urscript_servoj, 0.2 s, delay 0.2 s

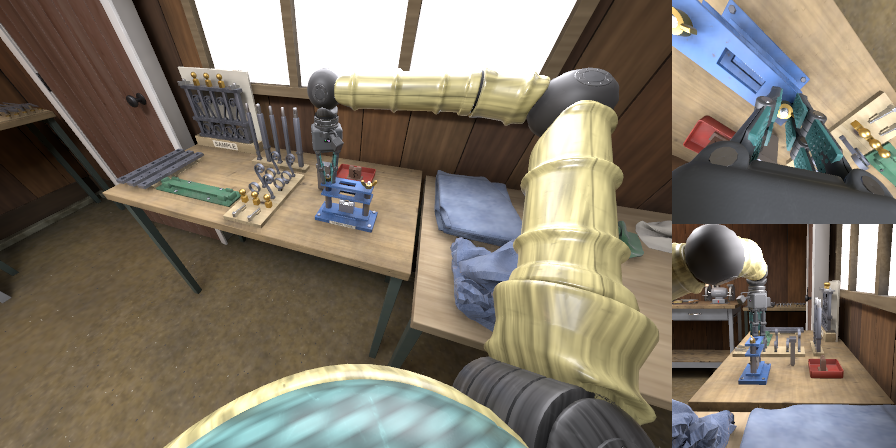R joints 123 48 67 105 -69 -88 -113, 711 -234 156, 0 0 -100, 26 97 0, 17. Torso joints 457. Base. Head -21 42. Camera 128 -31 512, 69 -27 -67, -37 -93 0
servoj([2.1494, 0.8460, 1.1718, 1.8328, -1.1965, -1.5298, -1.9767])
rq_move(216)
set_torso([0.457])
set_base([0.000, 0.000, 0.0000])
set_head([-0.3747, 0.7386])

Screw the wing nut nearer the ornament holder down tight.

servoj([2.1586, 0.8424, 1.1584, 1.8332, -1.1904, -1.5222, -1.8908])
rq_move(239)
set_base([0.000, 0.000, 0.0001])
